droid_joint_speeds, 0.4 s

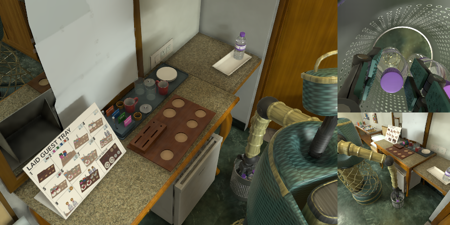R joints 69 -4 -4 68 -10 8 16, 615 -200 188, 14 0 -99, 0 -100 0, 46. Torso joints 569. Base. Camera -453 660 2178, 64 -21 -74, -31 -95 0

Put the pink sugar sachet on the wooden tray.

[0.13, -0.02, 0.00, 0.19, 0.01, 0.06, 0.00, 0.59, 0.000, 0.000, 0.000, 0.000]
